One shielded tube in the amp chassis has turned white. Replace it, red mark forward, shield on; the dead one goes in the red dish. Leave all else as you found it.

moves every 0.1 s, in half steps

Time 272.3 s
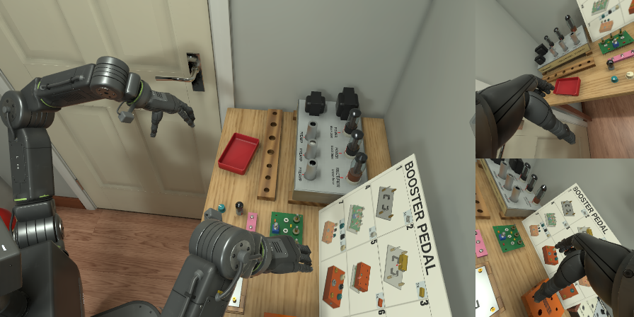C551 R516650318500600500593500537081t513490603i518589604m503589605r489590602l476588586e461633246 L456650405500600500407500463080t513510603i518411604m503410605r489410602l476412586e367637409

R498498499 L498498499
R499494497 L498492499
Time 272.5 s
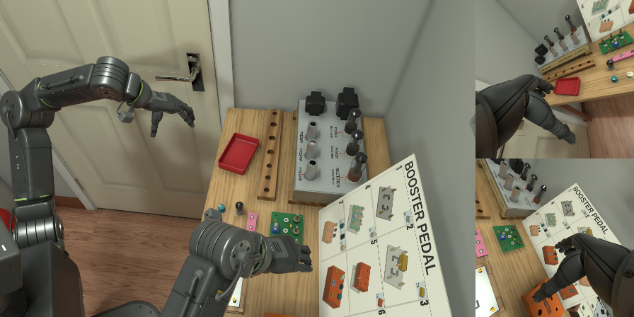C551 R516650318500600500593500537081t513490603i518589604m503589605r489590602l476588586e461633246 L456650405500600500407500463080t513510603i518411604m503410605r489410602l476412586e367637409

R499480497e501482503 L498480499e503482499
R499462497e501464503 L499462497e503464499
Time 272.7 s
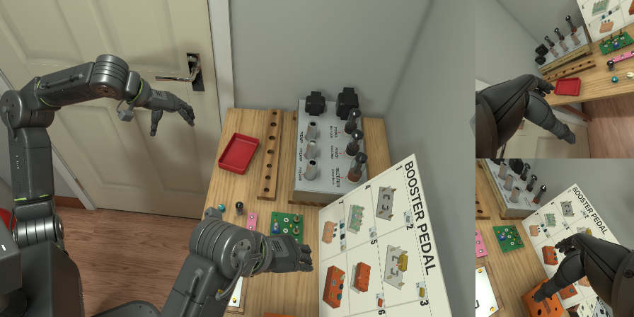C551 R516648318500600500593500537081t513490603i518589604m503589605r489590602l476588586e461633246 L456648405500600500407500463080t513510603i518411604m503410605r489410602l476412586e367637409

R497444498e501450503 L498446496e503448499
R497440498e501446503 L498440496e503442499
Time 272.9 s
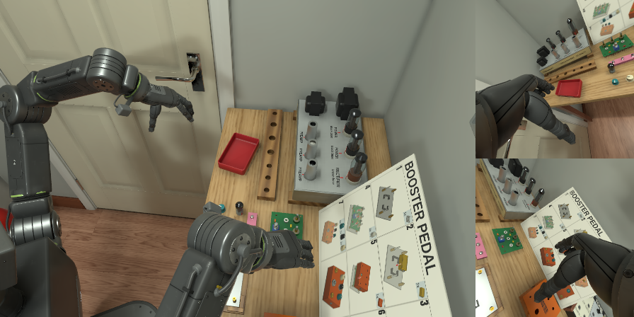C551 R516644318500600500593500537081t513490603i518589604m503589605r489590602l476588586e461629246 L456644405500600500407500463080t513510603i518411604m503410605r489410602l476412586e367633409

R497444498e502446501 L499444497e502444501
R499460497e503456499 L498460499e501456503
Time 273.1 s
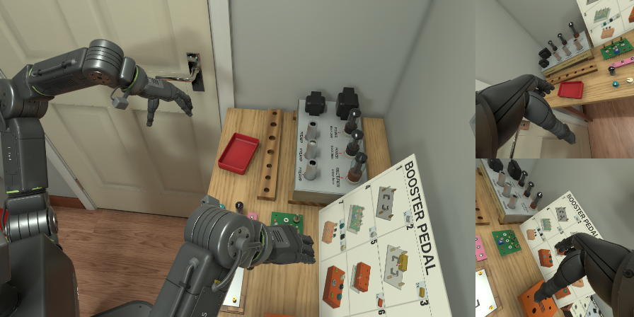C551 R516639318500600500593500537081t513490603i518589604m503589605r489590602l476588586e461624247 L456639405500600500407500463080t513510603i518411604m503410605r489410602l476412586e367628409

hold
hold
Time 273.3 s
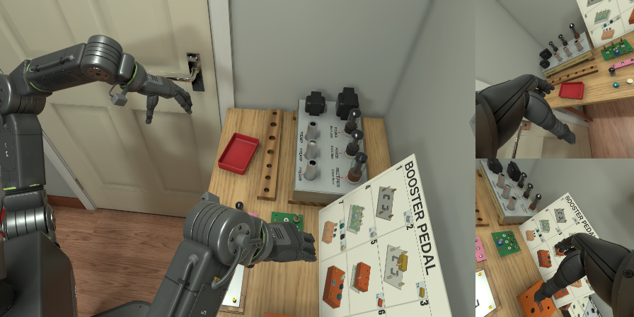C551 R516638318500600500593500537081t513490603i518589604m503589605r489590602l476588586e461621246 L456638405500600500407500463080t513510603i518411604m503410605r489410602l476412586e367626409

R498498499
hold
hold
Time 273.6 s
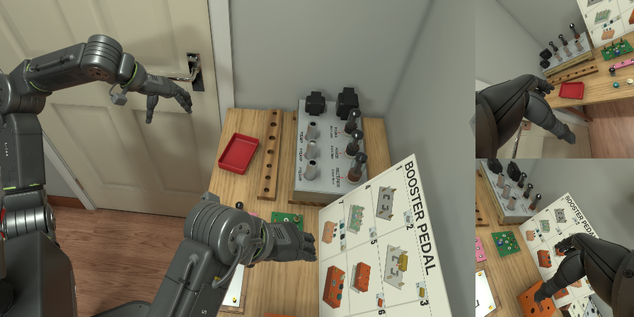C551 R516638318500600500593500537081t513490603i518589604m503589605r489590602l476588586e461621246 L456638405500600500407500463080t513510603i518411604m503410605r489410602l476412586e367625410

B502502500
B509509499
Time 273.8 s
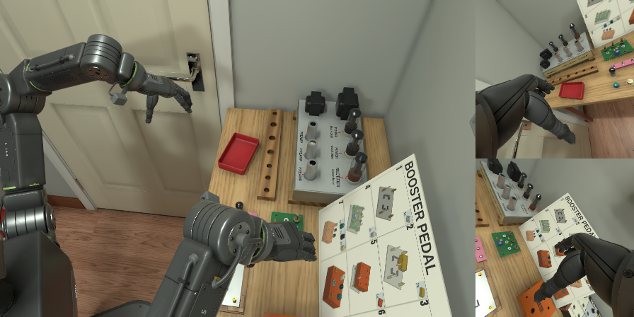C551 R516638318500600500593500537081t513490603i518589604m503589605r489590602l476588586e461621246 L456637405500600500407500463080t513510603i518411604m503410605r489410602l476412586e367625410

B520518498
B530527497
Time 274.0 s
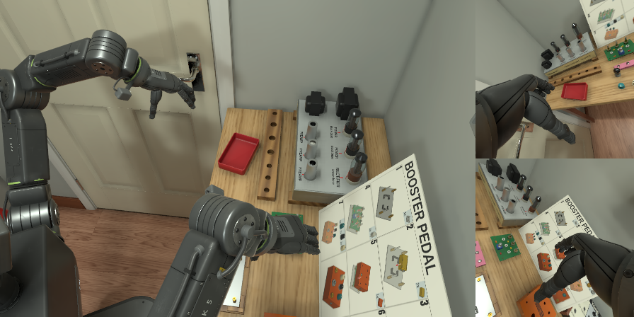C551 R519637322500600500593500536081t513490603i518589604m503589605r489590602l476588586e463621251 L459637410500600500407500464080t513510603i518411604m503410605r489410602l476412586e369625414

B537534497
L501502505 B543540496
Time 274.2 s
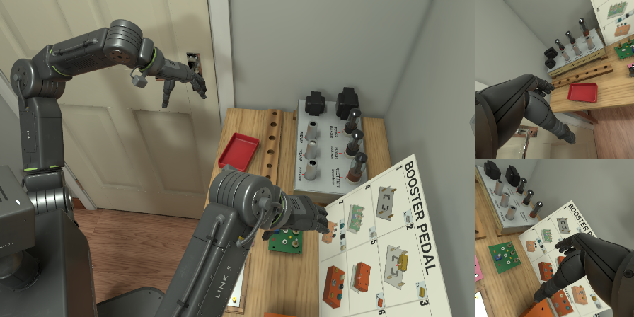C551 R524638333500600500593500536081t513490603i518589604m503589605r489590602l476588586e468621260 L465638421500600500407500464080t513510603i518411604m503410605r489410602l476412586e374625424

B546543495
B547543495
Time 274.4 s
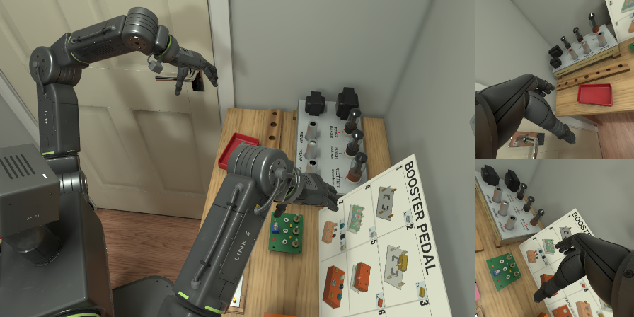C551 R530638344500600500594500535081t513490603i518589604m503589605r489590602l476588586e473621271 L472638432500600500406500465080t513510603i518411604m503410605r489410602l476412586e381625435

B544540496
B540536497
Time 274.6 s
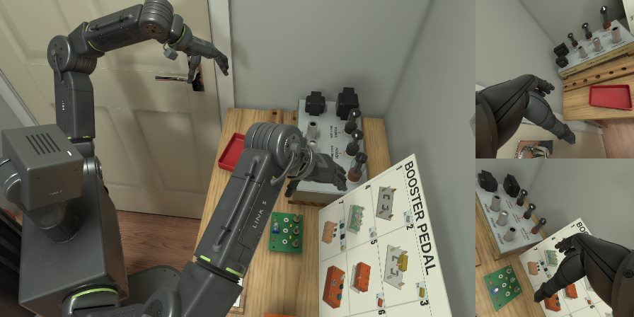C551 R536638355500600500594500535081t513490603i518589604m503589605r489590602l476588586e479621282 L478638443500600500406500465080t513510603i518411604m503410605r489410602l476412586e387625447

B533530497
B524522498
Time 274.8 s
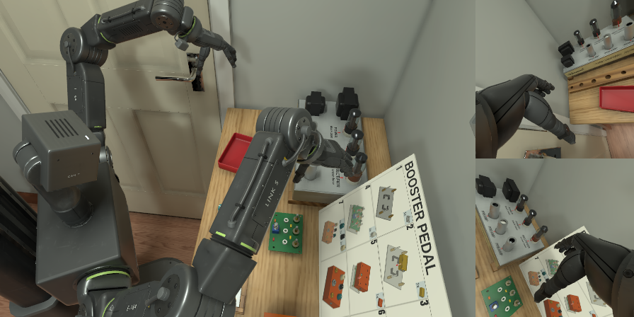C551 R540638362500600500594500534081t513490603i518589604m503589605r489590602l476588586e483621290 L483638451500600500406500466080t513510603i518411604m503410605r489410602l476412586e392625456

B513513499
hold
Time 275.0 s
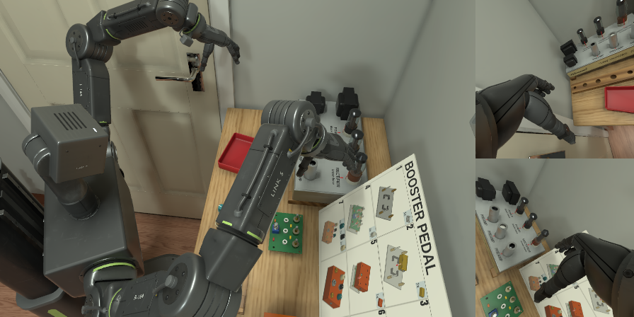C551 R542638365500600500594500534081t513490603i518589604m503589605r489590602l476588586e485621294 L484638454500600500406500466080t513510603i518411604m503410605r489410602l476412586e394625460

hold
hold
